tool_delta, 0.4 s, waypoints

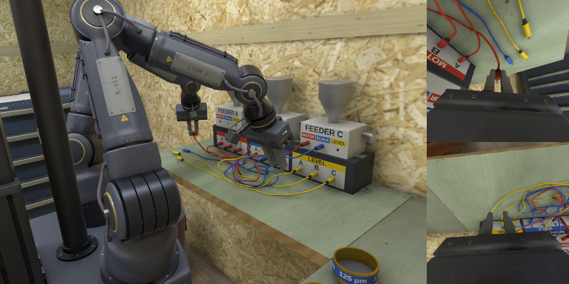R 146 282 714, 33 91 26, -62 0 79, 22. L -93 311 1146, -3 91 42, -100 0 -6, 12. Base. Camera 1180, -1 30 96, 100 5 0

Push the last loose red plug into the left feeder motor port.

L508500460520500542488 B500500500
